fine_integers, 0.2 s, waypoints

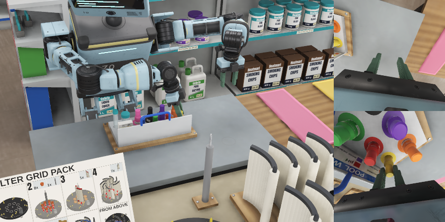R 456 190 85, 15 27 -95, -87 50 0, 22. L 413 429 170, 0 0 -100, -1 100 0, 45. Base. Camera 1914 -425 1142, -78 30 -55, 34 94 2
45607,19040,8487,-14335,24807,2269,2210,41268,42924,16979,141,-31386,-58,4512,0,0,0

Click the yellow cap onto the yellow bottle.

45607,19040,8887,-14235,24888,2297,3071,41335,42915,16869,142,-31384,-55,4512,-87,33,-2
